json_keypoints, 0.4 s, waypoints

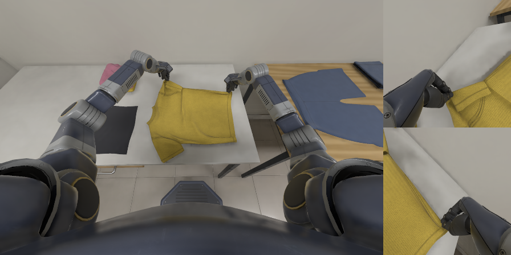R 661 -220 874, 5 1 -100, 98 22 5, 0, tips 15 42 124, 22 48 125, 6 50 126, -13 47 122, -27 49 109. L 720 143 905, 11 -4 -99, -95 30 -12, 0, tips 12 -47 122, 21 -46 124, 4 -54 127, -13 -47 121, -28 -49 110. Base. Head 0 60. Camera 101 0 1413, 50 0 -87, 0 -100 0
{"right": {"points": [655.8, -220.4, 993.4, 651.5, -221.7, 873.0, 671.0, -217.4, 874.0], "thumb": [14.8, 42.5, 124.4], "index": [21.9, 47.8, 124.8], "middle": [5.8, 50.4, 125.6], "ring": [-12.6, 46.8, 122.0], "little": [-27.1, 49.2, 109.1]}, "left": {"points": [706.4, 148.0, 1024.4, 710.3, 146.3, 904.1, 729.3, 140.3, 906.4], "thumb": [11.9, -47.1, 122.5], "index": [20.9, -45.6, 123.9], "middle": [4.1, -54.2, 127.1], "ring": [-12.5, -46.7, 121.2], "little": [-28.1, -48.7, 109.6]}, "base": [0.0, 0.0, 0.000], "head": [-0.002, 1.048]}

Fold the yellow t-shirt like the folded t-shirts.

{"right": {"points": [686.8, -218.8, 991.3, 687.4, -219.1, 870.9, 707.5, -214.6, 872.8], "thumb": [19.4, 77.3, 105.3], "index": [18.2, 29.1, 114.9], "middle": [5.1, 39.4, 119.6], "little": [-27.0, 49.2, 109.1]}, "left": {"points": [731.5, 154.2, 1020.2, 745.6, 149.5, 900.7, 764.2, 143.6, 904.8], "thumb": [19.4, -75.8, 106.2], "index": [18.4, -29.2, 115.0], "middle": [4.7, -40.6, 119.6], "ring": [-12.5, -47.4, 122.1], "little": [-27.9, -49.6, 109.5]}, "head": [0.000, 1.046]}
